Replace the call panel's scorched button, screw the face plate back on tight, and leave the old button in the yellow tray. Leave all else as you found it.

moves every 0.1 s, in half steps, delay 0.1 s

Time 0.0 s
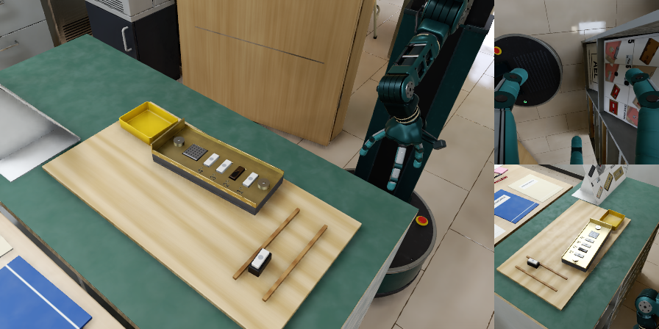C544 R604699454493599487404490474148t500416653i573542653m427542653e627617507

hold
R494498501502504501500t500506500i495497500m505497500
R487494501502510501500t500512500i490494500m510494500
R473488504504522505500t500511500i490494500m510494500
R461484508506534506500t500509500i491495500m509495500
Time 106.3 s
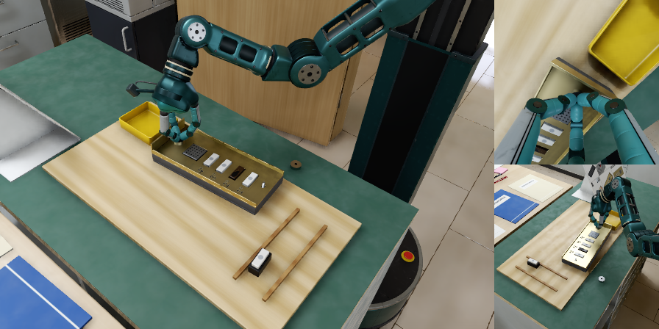C544 R466668444498600501532500595003t500491652i508505652m491505652e534627467

R503516502499412494500
R505498503499502494500t500496502i503502502m498501502
R505482503501578496500t500495502i504502502
R504474501500614500500t500496502m498501502
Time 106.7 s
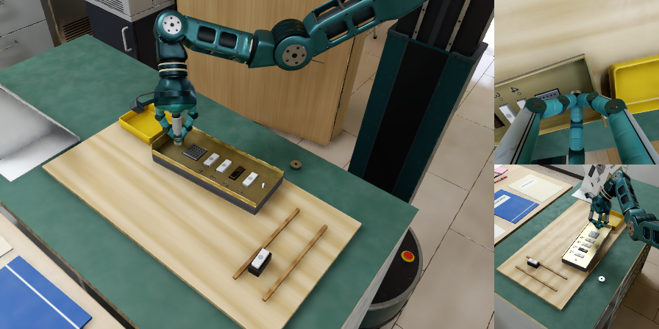C544 R466667444500600501500499600005t500489652i509505653m491505652e532625467

R505480496499624502500t500500501i501500500m499500500
R505512496500626500500t500502499i499500499m500500499
R502534497498596499500t500502499
R498538499500508500500
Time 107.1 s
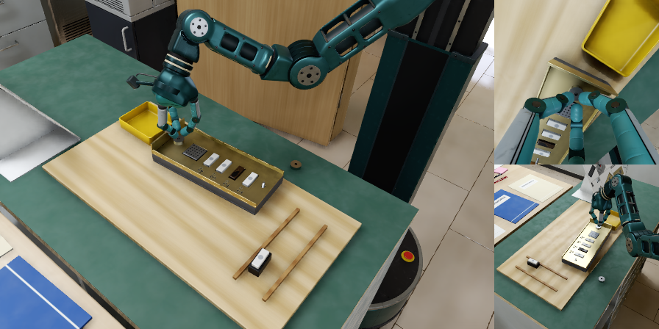C544 R467666444500600501576499565007t500488653i510506653m490506653e541634464

R500528500500422500500
R502526501501380498500i500500501m500500501
R503524502502370497500
R502524501502368497500
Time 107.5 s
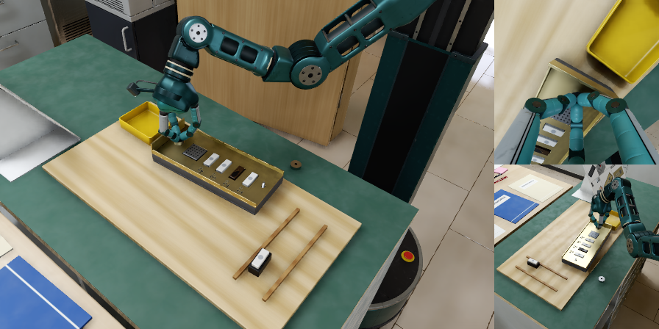C544 R466668444498600501536500593003t500490651i508505651m491505651e534627467

R503518499501398496500t500498502i502501502m498501502
R504502501499484494500t500497502
R505484503501566496500i503502502m497502502
R505474503499610497500t500497502m497502502
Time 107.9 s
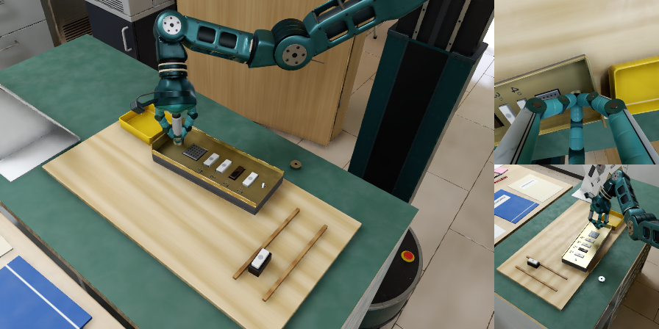C544 R466668444499600501497499600004t500489652i509505653m491505652e532624467

R504470498497614501500t500499500i501501500m499500500
R505482496497576501500t500501499i500500499
R502492497500530500500m501499499
hold
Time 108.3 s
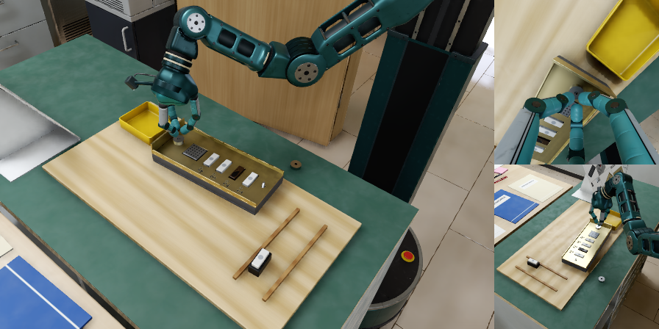C544 R467663444500600500557500582007t500488653i510506653m490506653e537631466

R497502501500500500500
hold
hold
R503522499500548500500
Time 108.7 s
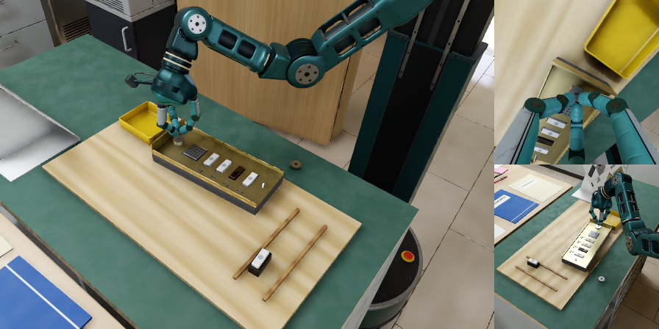C544 R466663444500600500558500582006t500488652i510506652m490506653e537631466

R502542501500582500500
R503544499500526500500
R501528498502436501500
R502526501501384498500i500500501
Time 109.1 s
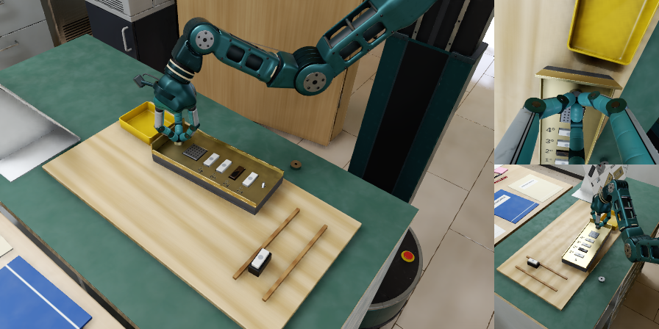C544 R466668444499600500574500567004t500489652i509505652m491505652e540633465

R501524503501372498500t500499501
R501524503501370496500
R503522499501386496500m498501502
R504504501499466497500t500498502i503501502
